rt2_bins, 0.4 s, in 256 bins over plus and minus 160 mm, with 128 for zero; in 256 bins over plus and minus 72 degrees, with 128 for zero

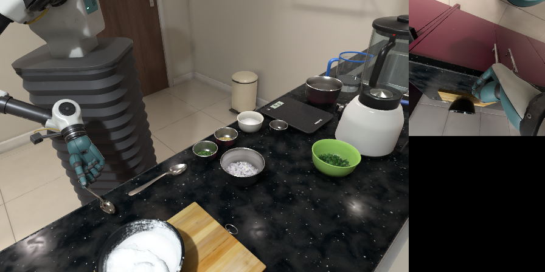R 127 -441 48, 45 -89 -6, 16 14 -98, 0, tips 13 41 124, 18 51 125, 6 44 64, -10 41 57, -21 41 52. Camera 504 -908 544, -9 81 -58, 100 7 -5

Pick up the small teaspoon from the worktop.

0 155 133 139 124 124 142 255 129 128 127 128 128 128 128 128 128 127 129 127 128 128 128
